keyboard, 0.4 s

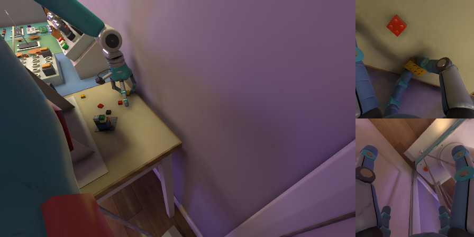R 185 518 -212, -1 100 -1, -68 0 73, 126, tips 0 -73 123, 72 0 123, 0 72 123, -72 0 123. L -213 373 532, 3 100 5, -97 5 -24, 16, tips 0 14 123, 96 0 109, 0 -15 123, -96 0 109. Base. Head 47 45. Camera 1189, 0 71 71, 100 0 0

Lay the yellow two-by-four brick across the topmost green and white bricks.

L> a1 r1 s1 x16 thumb 0 -4 -3 index -5 0 4 middle 0 7 -3 ring 4 0 4
